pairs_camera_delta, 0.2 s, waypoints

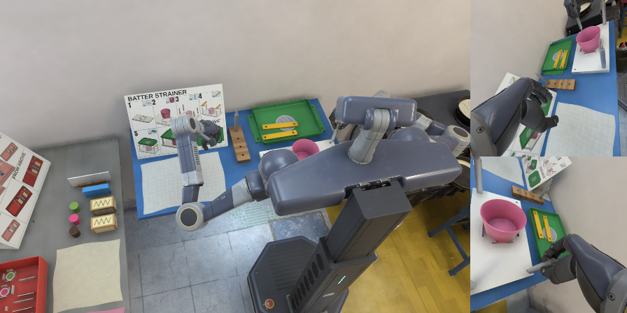R 453 -135 1663, -2 56 83, -89 -38 24, 8, tips 17 33 124, 24 55 125, 5 58 126, -10 42 56, -22 42 51. L -96 -51 1472, -2 56 83, -60 65 -46, 36, tips 15 -21 124, 21 -72 125, 4 -72 125, -12 -73 122, -28 -75 109. Base. Camera 1442, 2 -56 -83

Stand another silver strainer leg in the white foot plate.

R: position x=+0 y=-1 z=+0 rotation rx=+0.0 ry=+0.1 rz=+0.0 grip=-8 thumb thumb_x=+2 thumb_y=+20 thumb_z=-7 index index_x=-2 index_y=-9 index_z=-3 middle middle_x=+0 middle_y=-12 middle_z=-6 ring ring_x=+0 ring_y=+0 ring_z=+0 little little_x=+1 little_y=-1 little_z=+1 | L: position x=+0 y=+0 z=+0 grip=-1 thumb thumb_x=+0 thumb_y=+0 thumb_z=+0 index index_x=+0 index_y=+0 index_z=+0 middle middle_x=+0 middle_y=+0 middle_z=+0 ring ring_x=+0 ring_y=+0 ring_z=+0 little little_x=+0 little_y=+0 little_z=+0 | base forward=+0 left=+0 turn_left=+0.0
